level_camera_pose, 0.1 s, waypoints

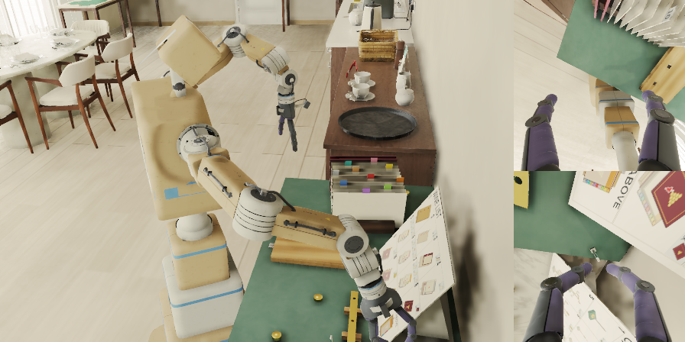R 278 896 764, 40 89 -24, 92 -36 17, 21, tips 0 -19 146, 0 18 146. L 68 742 1571, 0 100 0, 30 0 -95, 126, tips 0 75 146, 0 -74 147. Base. Camera 1007, -3 48 88, 100 6 0
R570724441540589476592464517021t500500500i500500500 L517685643500600500530500405126t500500500i500500500 B500500500

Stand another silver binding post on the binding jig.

R578731434541587471591458502021
